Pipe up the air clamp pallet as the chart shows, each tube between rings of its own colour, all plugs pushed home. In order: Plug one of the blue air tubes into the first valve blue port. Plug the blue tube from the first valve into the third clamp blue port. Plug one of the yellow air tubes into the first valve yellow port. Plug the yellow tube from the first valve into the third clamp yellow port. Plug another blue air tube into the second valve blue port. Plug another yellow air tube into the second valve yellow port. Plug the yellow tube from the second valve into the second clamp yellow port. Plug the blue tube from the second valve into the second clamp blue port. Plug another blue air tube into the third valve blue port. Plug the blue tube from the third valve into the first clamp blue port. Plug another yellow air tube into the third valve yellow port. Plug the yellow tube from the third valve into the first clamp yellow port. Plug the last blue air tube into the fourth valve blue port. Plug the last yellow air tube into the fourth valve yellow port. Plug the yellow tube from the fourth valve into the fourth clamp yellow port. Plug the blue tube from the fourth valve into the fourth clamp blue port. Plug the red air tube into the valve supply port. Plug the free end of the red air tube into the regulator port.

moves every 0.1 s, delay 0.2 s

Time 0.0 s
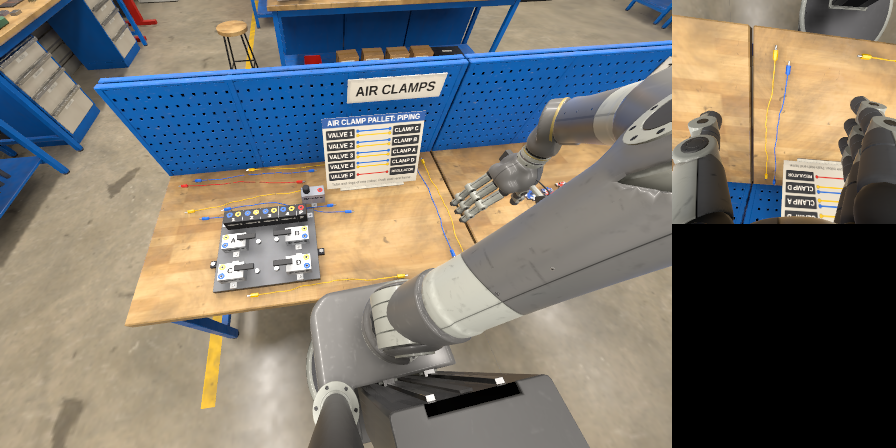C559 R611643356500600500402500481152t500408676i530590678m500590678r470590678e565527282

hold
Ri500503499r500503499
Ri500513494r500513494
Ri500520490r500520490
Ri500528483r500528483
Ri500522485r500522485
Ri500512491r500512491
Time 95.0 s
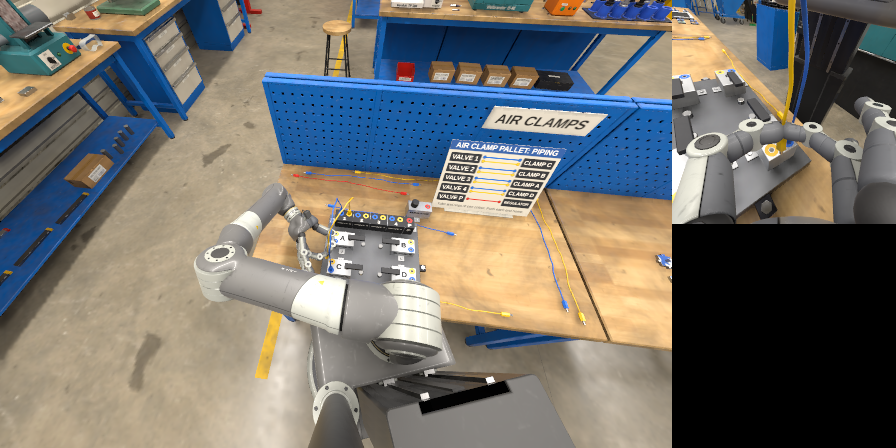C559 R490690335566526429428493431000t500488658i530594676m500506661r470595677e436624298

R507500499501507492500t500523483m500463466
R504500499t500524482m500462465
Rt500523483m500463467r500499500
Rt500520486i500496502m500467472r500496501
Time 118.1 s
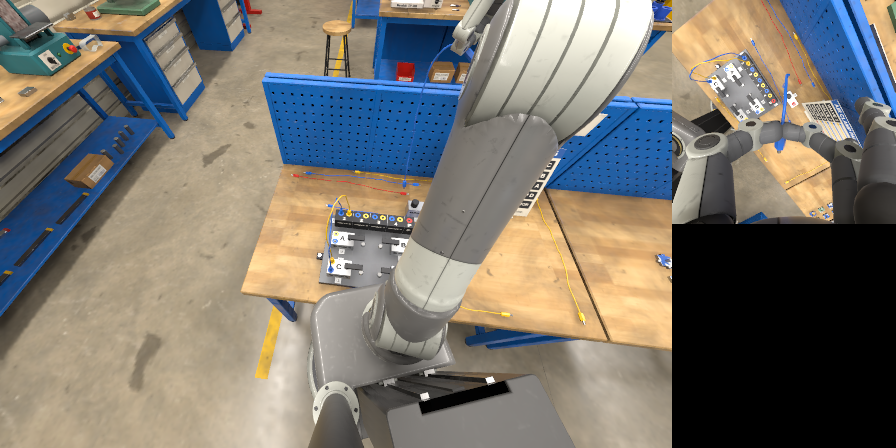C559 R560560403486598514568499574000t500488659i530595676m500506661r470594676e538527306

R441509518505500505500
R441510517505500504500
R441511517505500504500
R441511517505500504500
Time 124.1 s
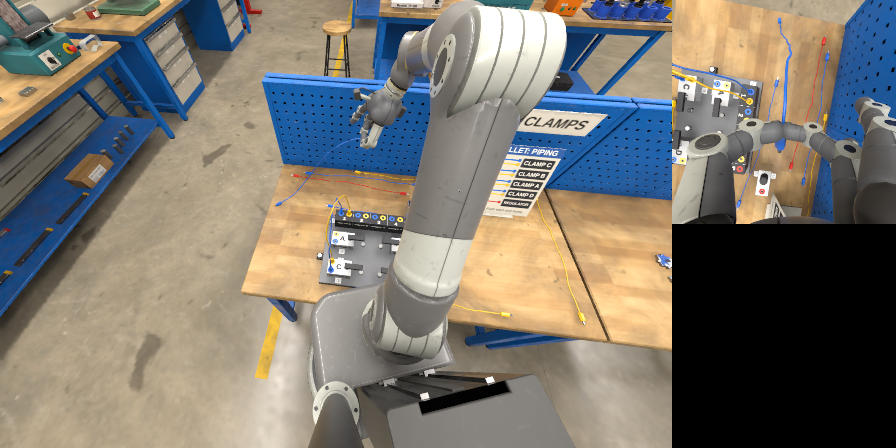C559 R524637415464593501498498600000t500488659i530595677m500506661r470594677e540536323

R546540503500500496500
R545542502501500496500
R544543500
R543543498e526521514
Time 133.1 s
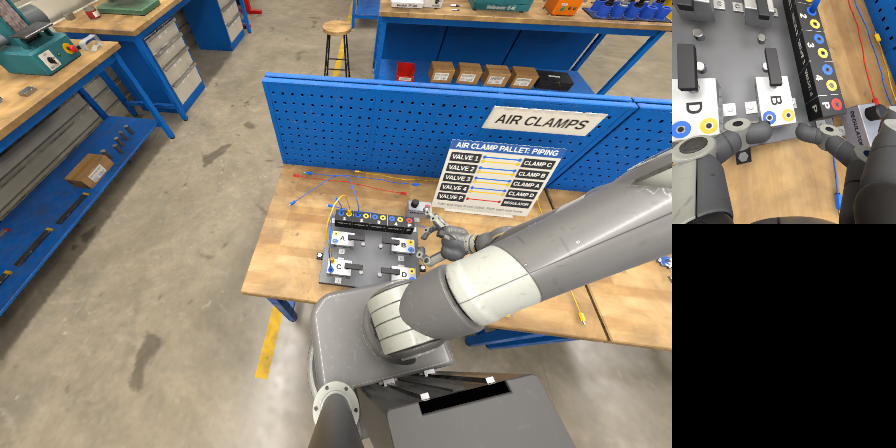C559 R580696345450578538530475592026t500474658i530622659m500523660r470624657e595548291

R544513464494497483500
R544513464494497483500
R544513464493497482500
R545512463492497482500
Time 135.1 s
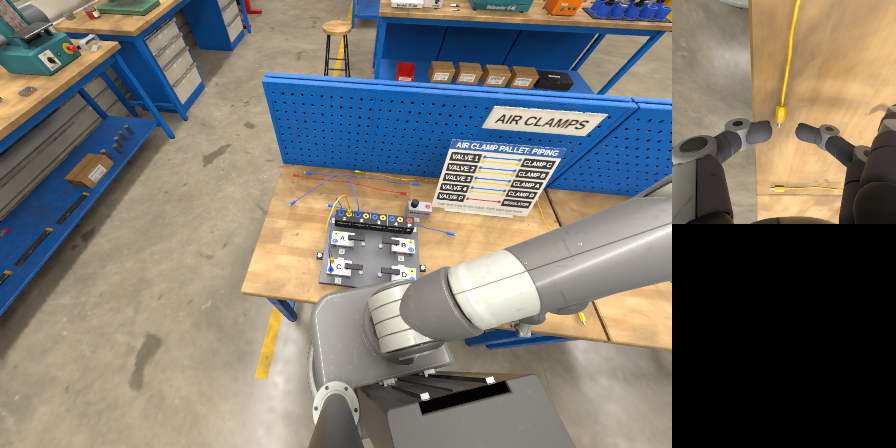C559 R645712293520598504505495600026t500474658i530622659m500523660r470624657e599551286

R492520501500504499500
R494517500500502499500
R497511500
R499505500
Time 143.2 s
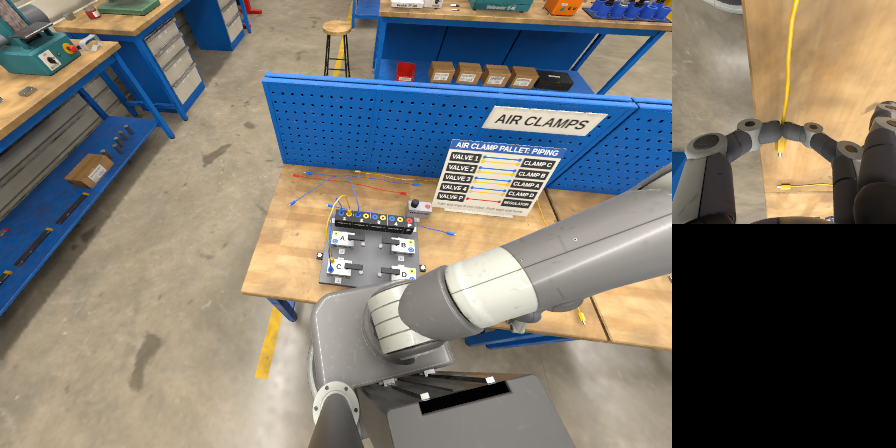C559 R642709293521598503512495599000t500486659i530614666m500507662r470615665e596548287

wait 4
Re501500497
hold
Re501500496
Re501500496
Re501500496
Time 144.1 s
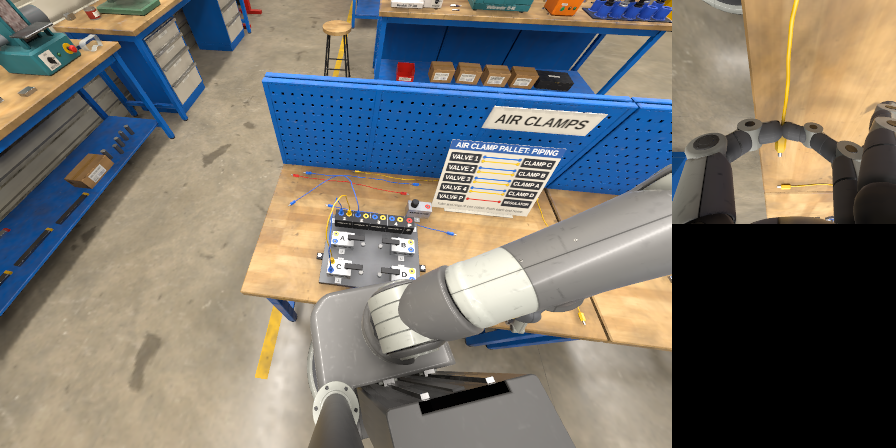C559 R642709293521598503512495599000t500486659i530614666m500507662r470615665e596548287

Re501500495
Re502500495
Re502500494
Re502500494
Re502500493
Re502500492
R502498500500499499500e500499495
R506493502499496497500e496496504
R510488504499493494500e488494520
R515483507499490491500e482493534
R521474511500485488500e474492544
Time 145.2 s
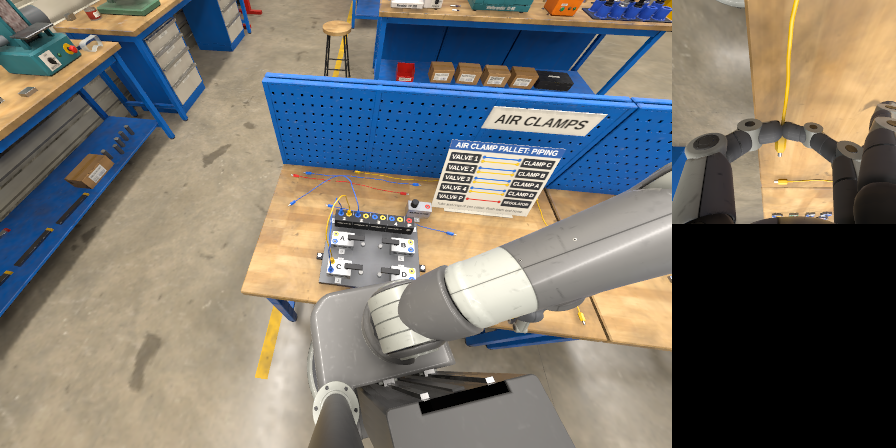C559 R644707293524597502508496600000t500486659i530614666m500507662r470615665e595547288

R532459517501476484500e466486544
R539444525503468481500e462481534
R542434530504464482500
R540433529505464487500r500501500
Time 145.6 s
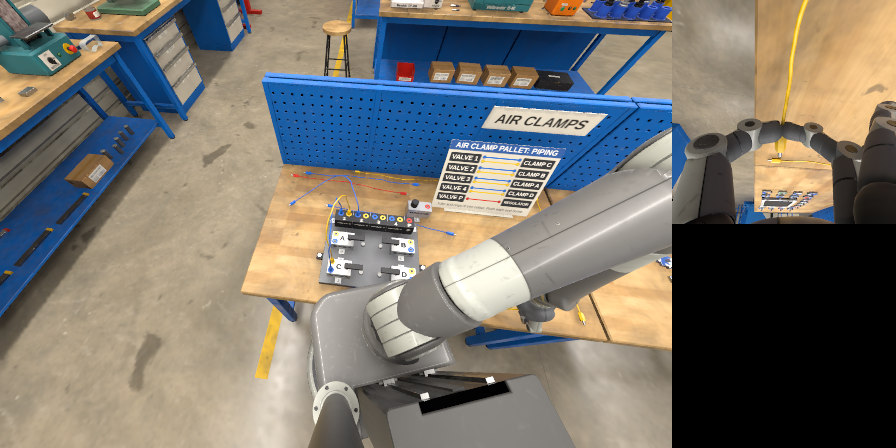C559 R654699295538592506491498600000t500486659i530614666m500507662r470615665e588544296

R534443522504471492500i500505496r500501499e481482482
R529453517502477495500e486489495
R523462516501482498500i500505496r500501499e490495506
R521463520501484500500i500504496e493498507
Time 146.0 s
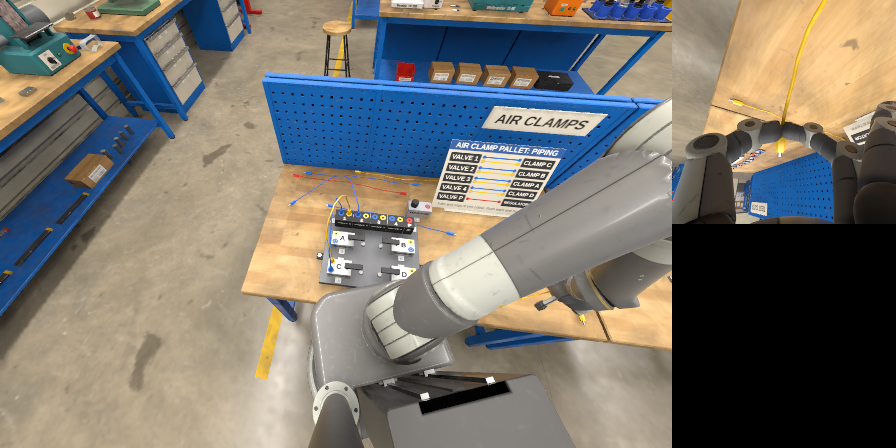C559 R668675306543586528451496587000t500486659i530616664m500507662r470615664e579536293

R524457523500483500500i500504497
R524451525498482501500
R520450528497482502500
R513449532495483503500
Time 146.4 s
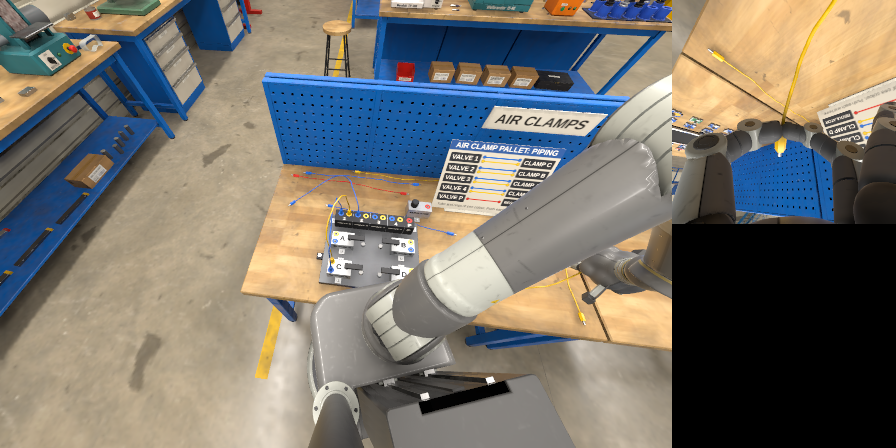C559 R678656316534586538430497571000t500486659i530618663m500506662r470617663e576536296

R506449533492483504500
R491457534489483508500r500501499
R474469535485485511500
R460486533483488513500
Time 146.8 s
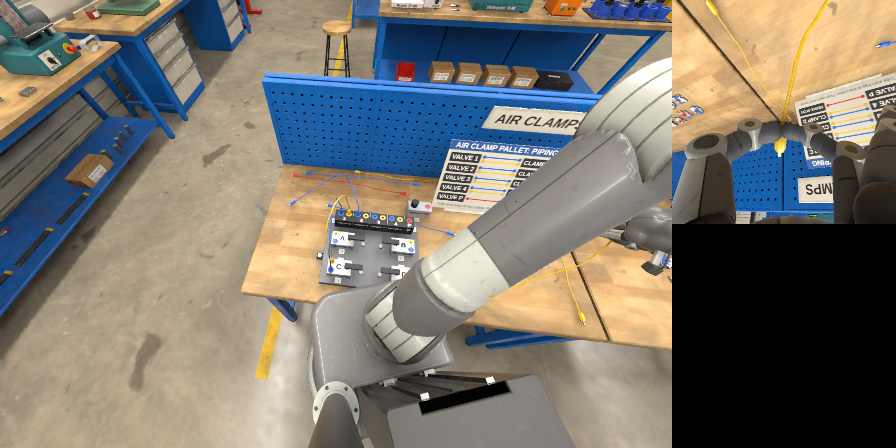C559 R679635330517593533414498550000t500486659i530619662m500506662r470617663e575536301

R450503530483491514500
R447516525483494514500
R446522521484496514500e493507521
R445525520485498514500e494507520
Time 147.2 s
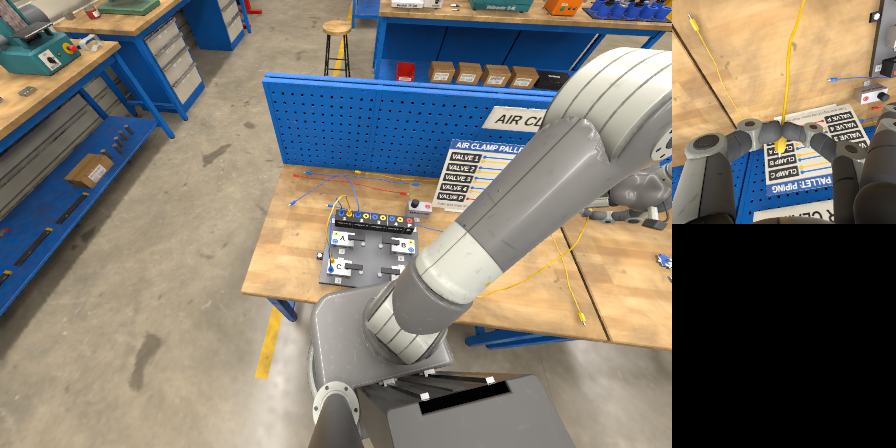C559 R659634341495600509408492539000t500486659i530619662m500506662r470618662e570538311

R444526518485499513500e494510523
R444528517485499513500
R444528517485500512500
R445528517485502512500
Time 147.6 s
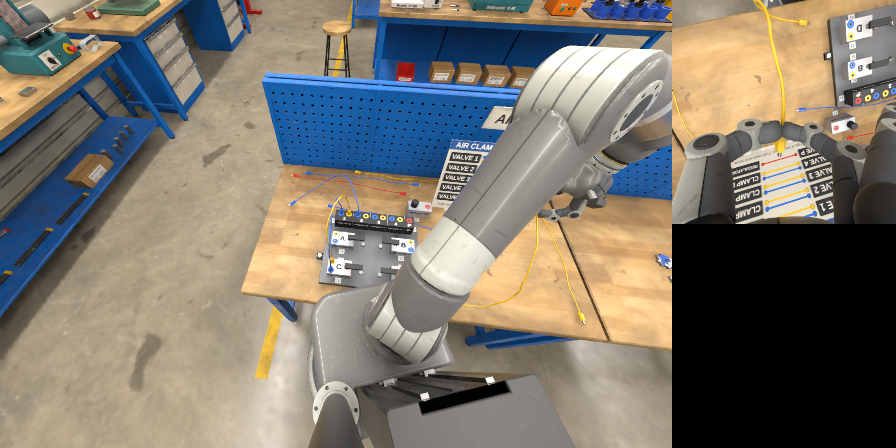C559 R634644348477596485409485539000t500486659i530619662m500506662r470618662e566542320

R445528517485504512500
R446527517485505511500
R445526518485506511500e500523525
R445525518485507511500e502525524
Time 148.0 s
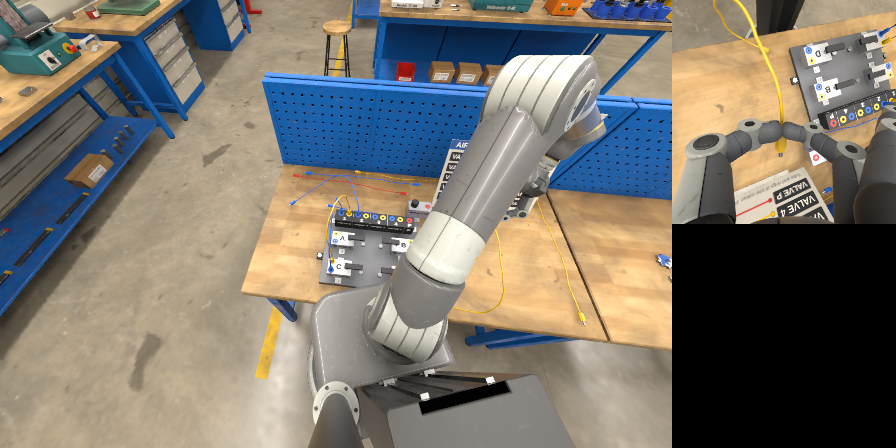C559 R610656355461586465414481548000t500486659i530619662m500507662r470618662e563550332

R447524519485507511500e502528525
R447523521485508511500e503530524
R446522522486509512500e505532522
R446521523486510512500e511532517
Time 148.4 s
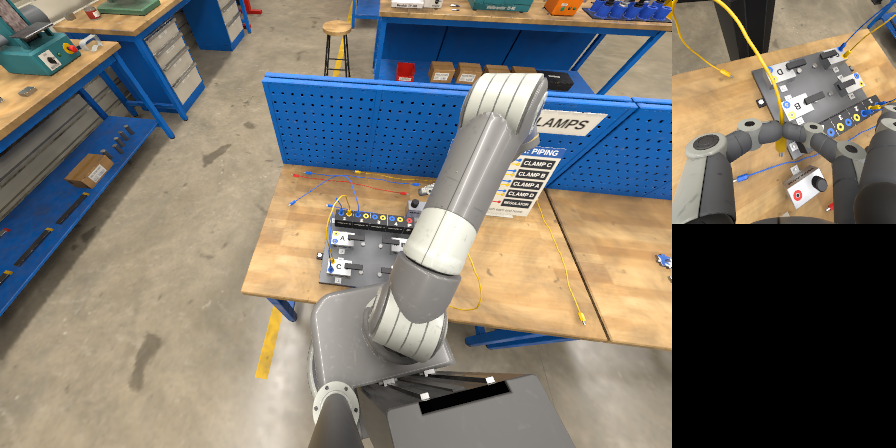C559 R586666363445568452423481561000t500486659i530619662m500507662r470618662e563561343

R447520524486511512500e514533514
R448520523487512513500e513535514
R447522522487513513500e512536513
R446522521487515513500
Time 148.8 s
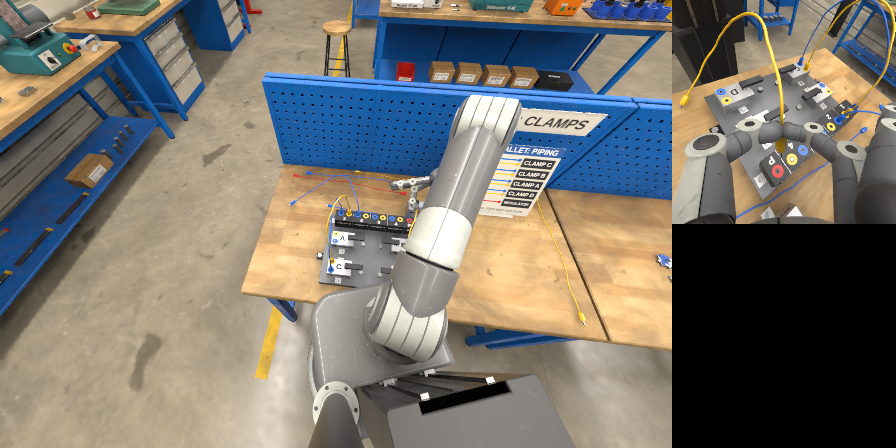C559 R562674373428546449436484575000t500486659i530619662m500507662r470618662e567576350

R447521519487516514500
R453518516488515512500
R461514513489513510500
R468510511491512508500
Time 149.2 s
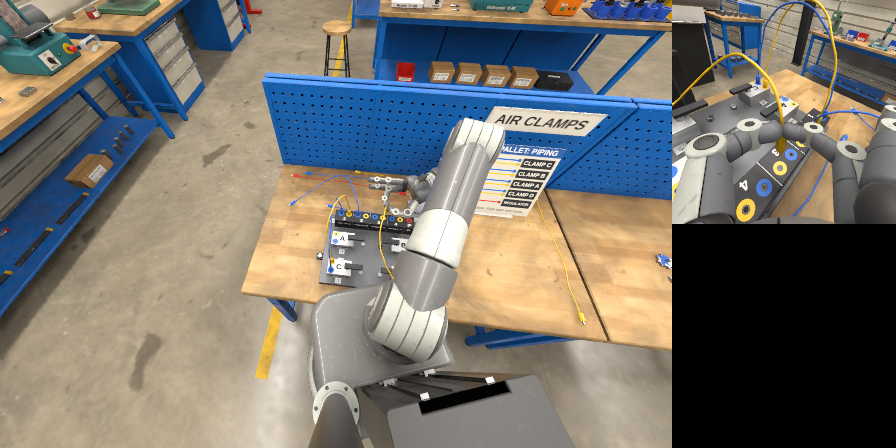C559 R539683381412522458455491589000t500486659i530619662m500507662r470618662e571591355

R474508509493510506500
R483504506495507504500
R493501503
Rr500499501
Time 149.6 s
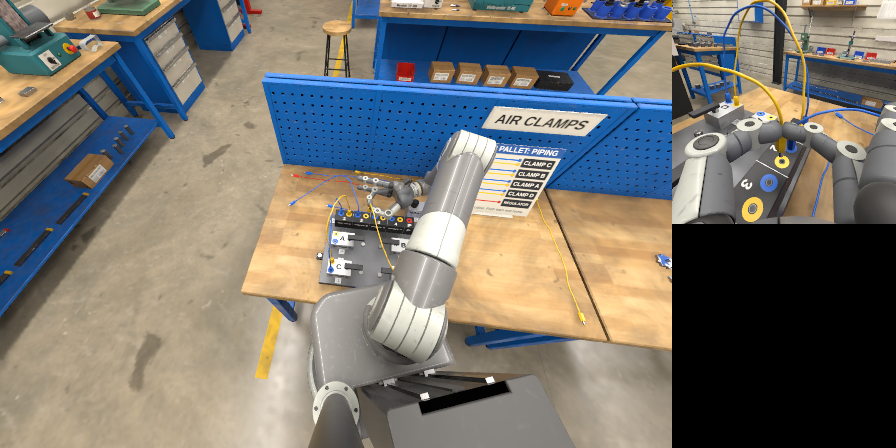C559 R527686385406508468468498595000t500486659i530619662m500507662r470618662e572598356

Ri500501499r500498501
Rr500498502
R506498498501499499500
R514494495503498496500i500501499r500499501
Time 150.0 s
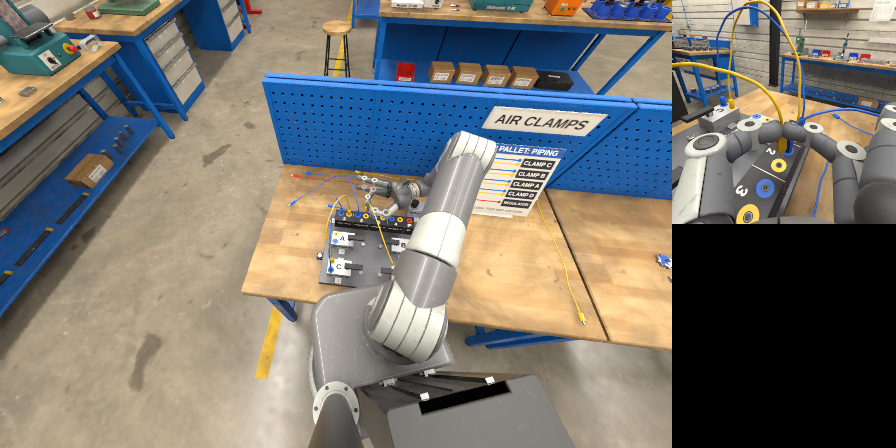C559 R527686385405508469469498595000t500486659i530618663m500507662r470617663e572598356

R523490492504497492500
R529486490505495490500
R536479488506493487500
R542472485506492483500
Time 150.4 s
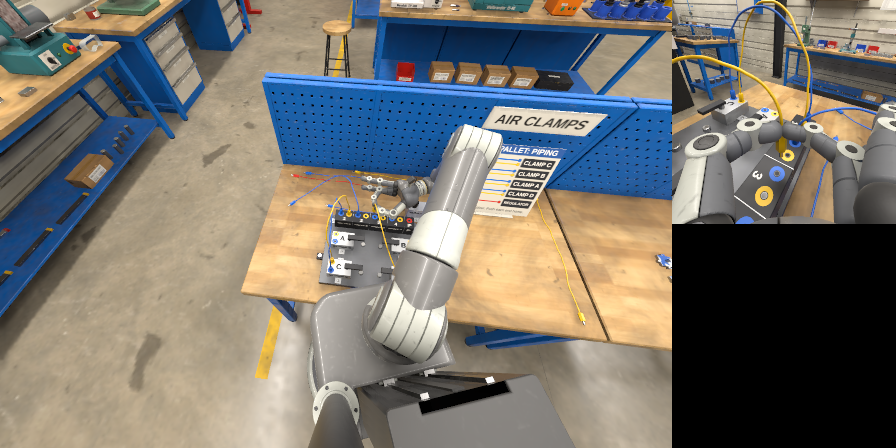C559 R537682382408520466464496593000t500486659i530616664m500507662r470616664e572590354

R544465483507492482500i500504497
R543459482508492482500r500501499
R541455482508492484500
R538453483508493485500i500503497r500502499
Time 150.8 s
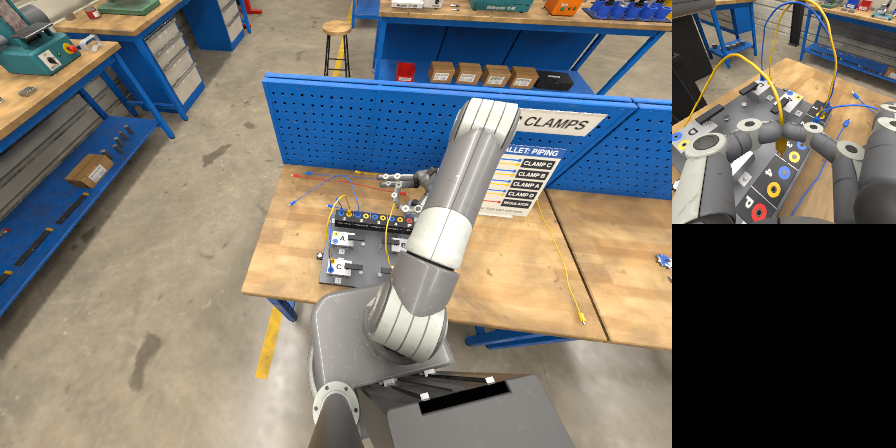C559 R556668375421546460453497588000t500486659i530618663m500507662r470616664e565568347

R535452482508494487500
R534451481509495489500
R535451479510496491500r500502498
R535452477511496493500e496469463
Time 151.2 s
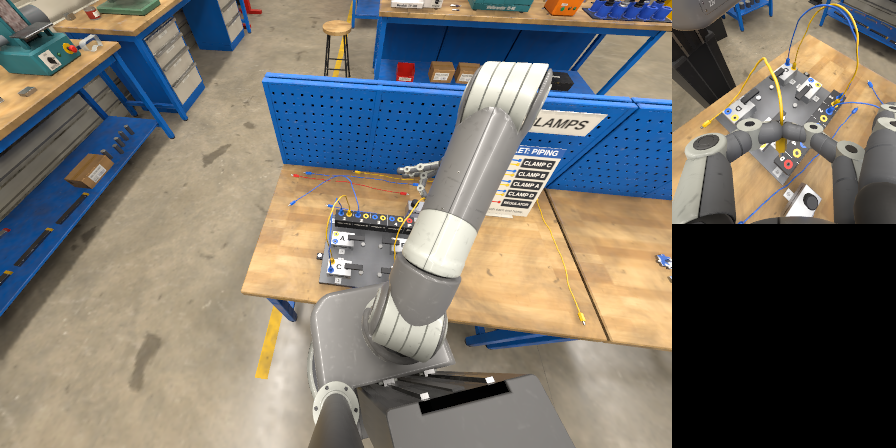C559 R572648367436566462446495584000t500486659i530616664m500507662r470618663e558549334

R536454477512496495500e499473463
R538456476513498495500e499478465
R540458477513499495500e500482468
R541459478513501496500
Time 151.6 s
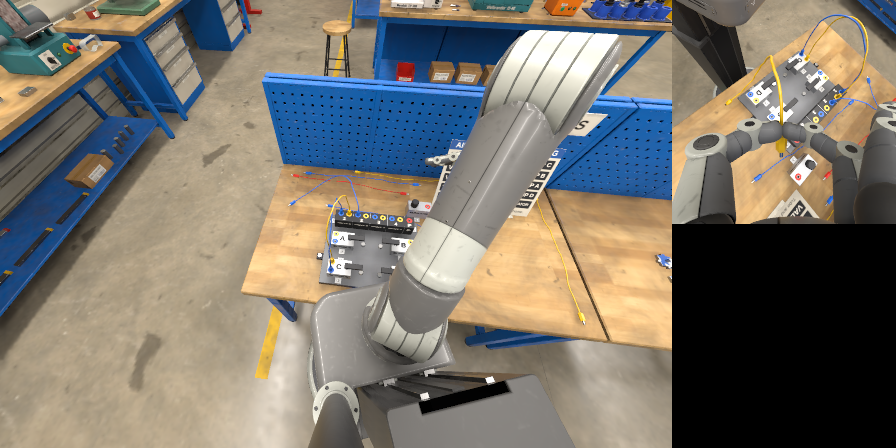C559 R589627357444579474441484579000t500486659i530616665m500507662r470616664e557536317

R544461480514503496500
R547464482514505495500
R550468486513508495500
R552471490513511496500t500505497m500492495
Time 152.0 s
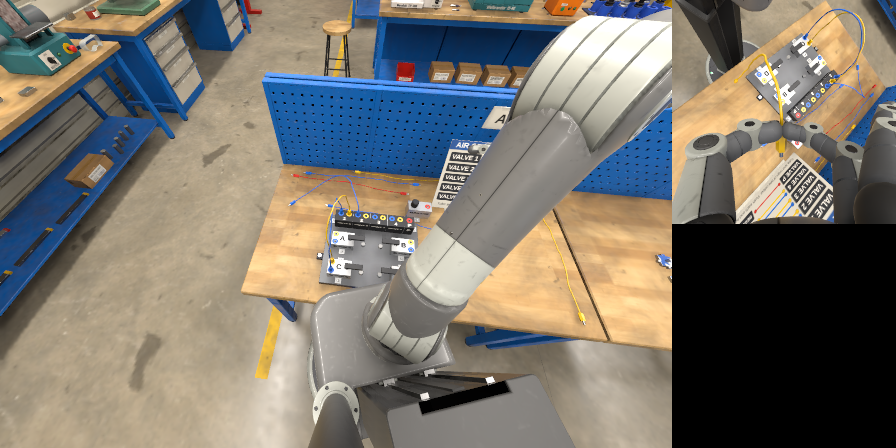C559 R609610349449586494443471577000t500486659i530616665m500507662r470616664e559531306

R555475493513514497500m500491495
R557478494512516497500t500506496i500504496m500490494
R557481493512517498500r500504497
R557483493512518499500t500507496i500504497m500489493r500503497
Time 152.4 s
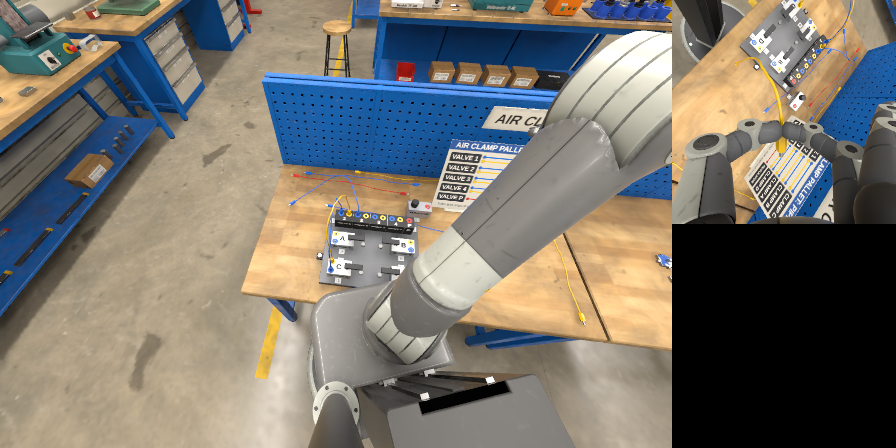C559 R633598346456587521457459580000t500486659i530616665m500507662r470616664e569534302

R558485490512519500500m500488493
R558488488512521501500m500490494
R552493488511521504500t500505497m500492495
R544498489509519506500i500501499r500506495
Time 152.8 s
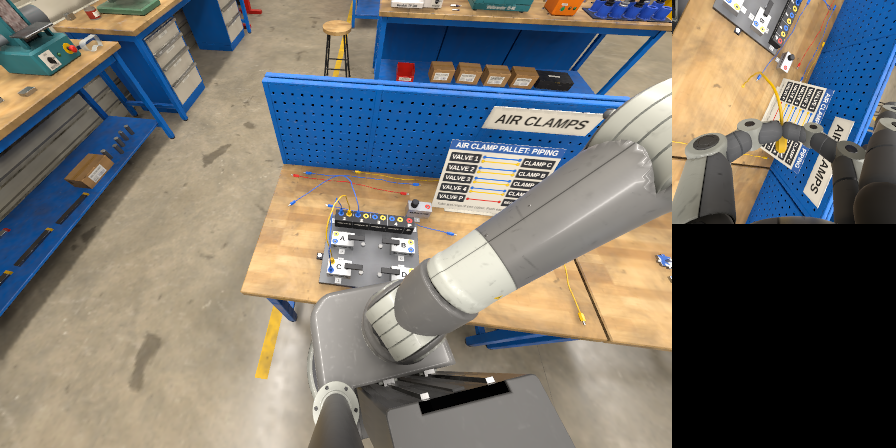C559 R659591342465581547480445581000t500486659i530619662m500506662r470614666e585541296

R531503493507515507500i500501499
R516506498505510507500
R505505501502505505500i500503498
R500502501501502502500
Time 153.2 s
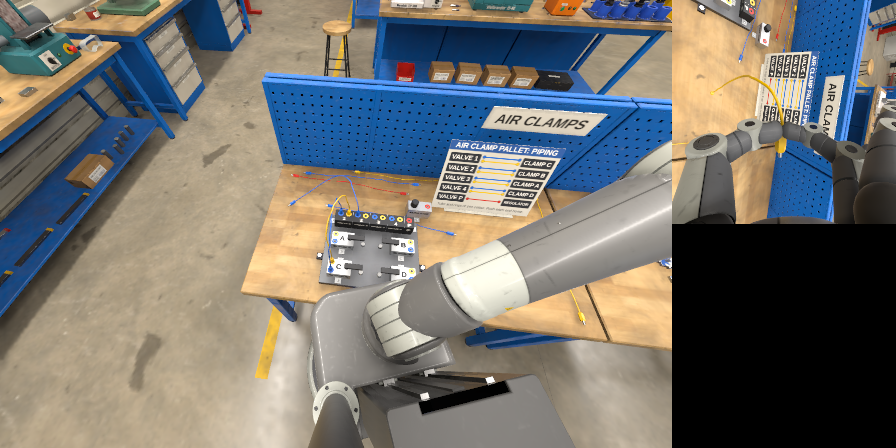C559 R673591338470572562504436577000t500486659i530618663m500507662r470616664e595548290

hold
R500500500
Ri500499500
hold
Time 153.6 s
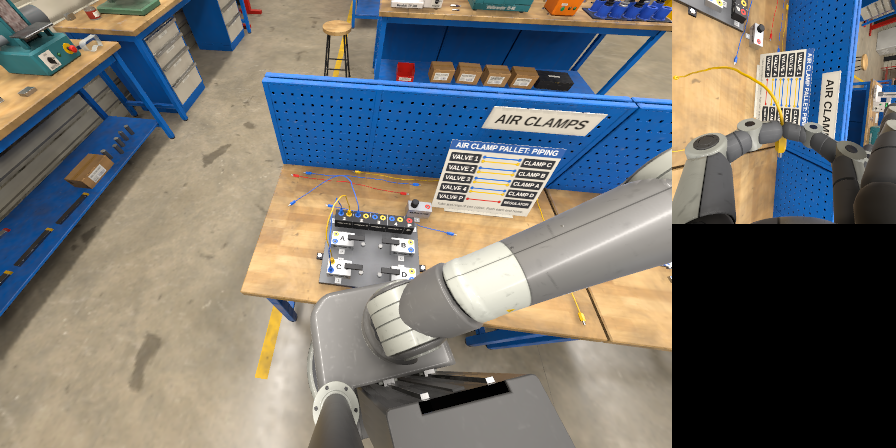C559 R673591339470571563506435576000t500486659i530620661m500507662r470616664e596549290

Ri500498501
hold
hold
hold
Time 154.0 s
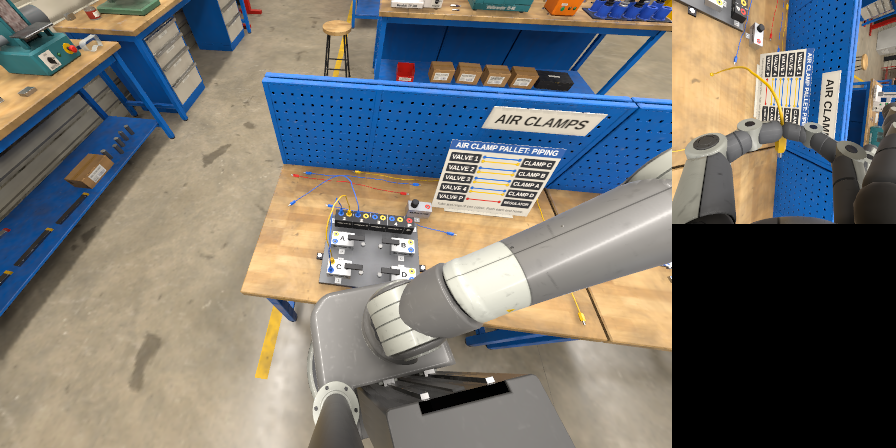C559 R673591339470571563506435576000t500486659i530618662m500507662r470616664e596549290

hold
hold
hold
hold
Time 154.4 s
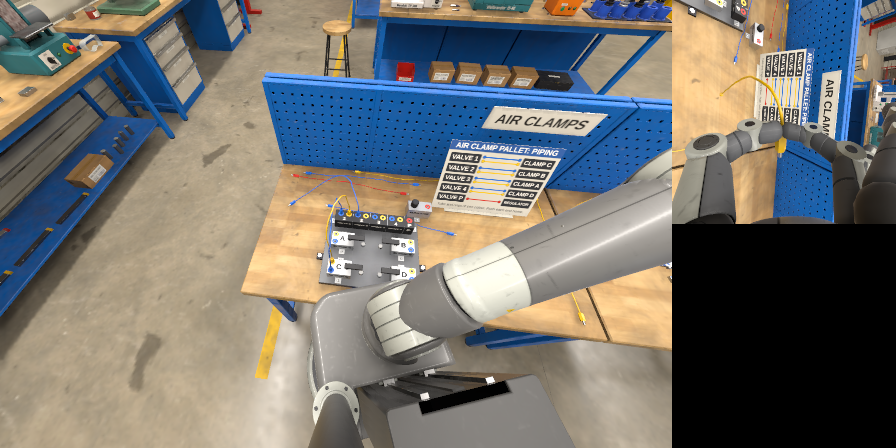C559 R673591339470571563506435576000t500486659i530618662m500507662r470616664e596549290

hold
hold
hold
hold
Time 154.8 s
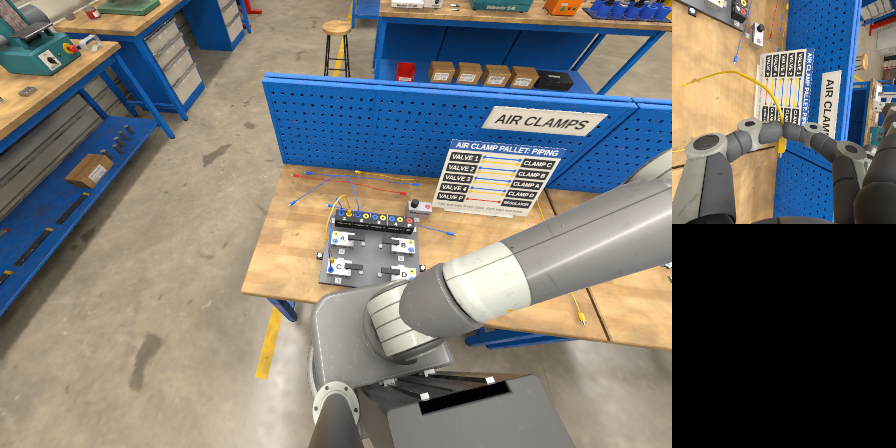C559 R673591339470571563506435576000t500486659i530618662m500507662r470616664e596549290

hold
hold
hold
hold
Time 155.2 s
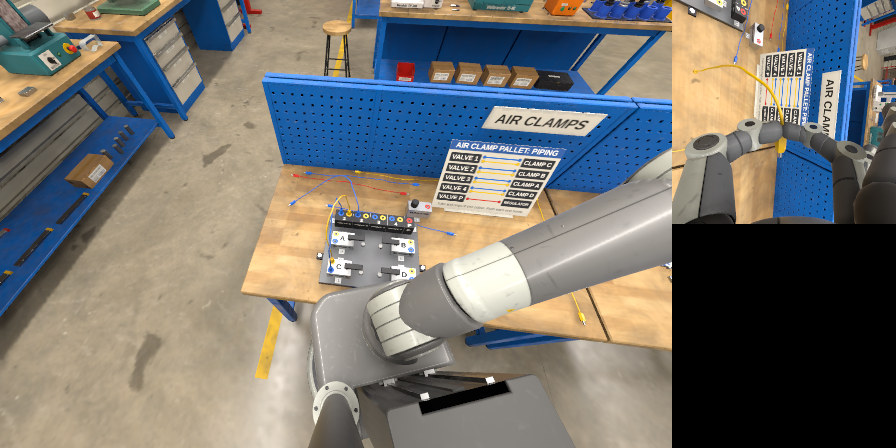C559 R673591339470571563506435576000t500486659i530618662m500507662r470616664e596549290

hold
hold
hold
hold
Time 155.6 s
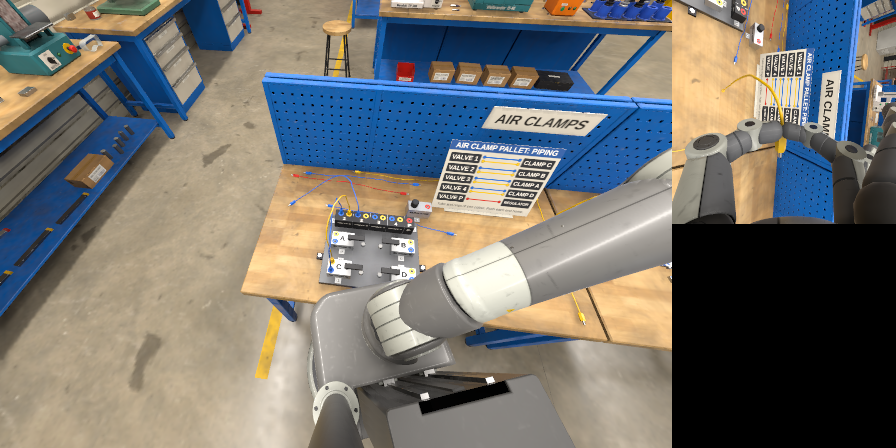C559 R673591339470571563506435576000t500486659i530618662m500507662r470616664e596549290

hold
hold
hold
hold
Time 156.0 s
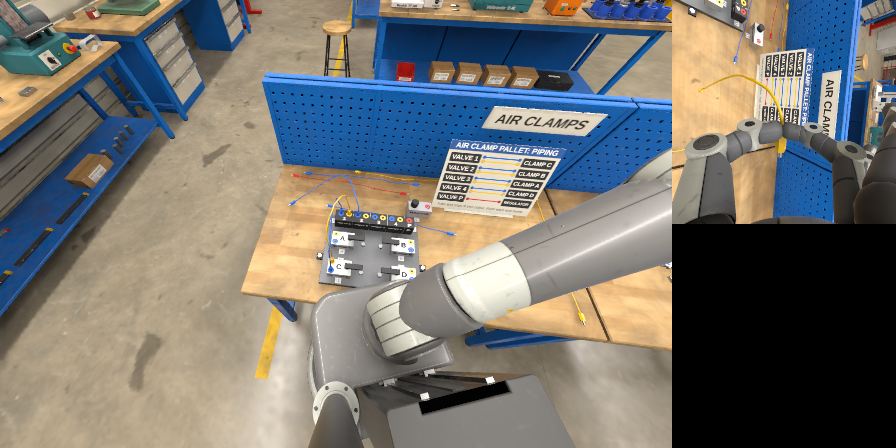C559 R673591339470571563506435576000t500486659i530618662m500507662r470616664e596549290

hold
hold
hold
hold
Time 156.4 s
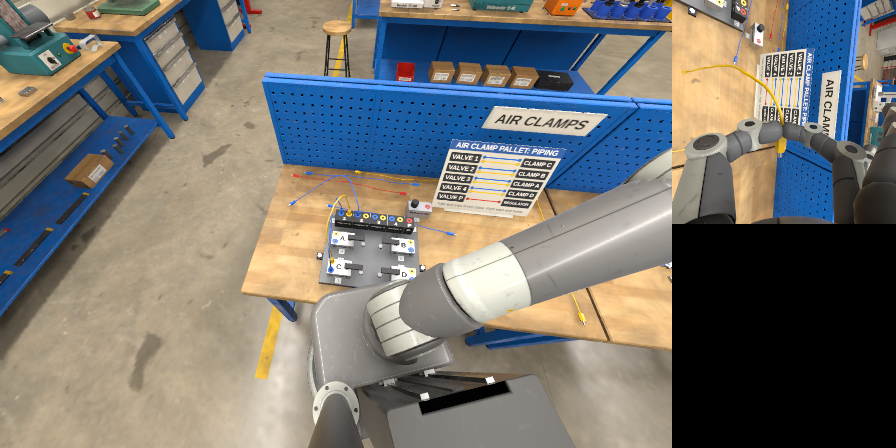C559 R673591339470571563506435576000t500486659i530618662m500507662r470616664e596549290

hold
hold
hold
hold
